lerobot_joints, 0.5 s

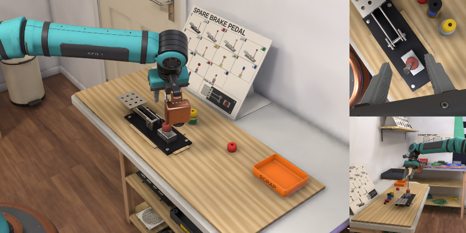R joints 55 7 90 25 88 77, 515 -478 177, 30 30 -90, 72 -70 0, 50. Camera -416 -1116 887, 69 45 -57, 54 -84 -1
{"j1.pos": 54.6, "j2.pos": 6.9, "j3.pos": 90.1, "j4.pos": 24.9, "j5.pos": 87.8, "j6.pos": 77.3, "grip.pos": 45}

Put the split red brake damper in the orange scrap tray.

{"j1.pos": 54.6, "j2.pos": 7.9, "j3.pos": 98.6, "j4.pos": 25.1, "j5.pos": 79.0, "j6.pos": 73.2, "grip.pos": 45}
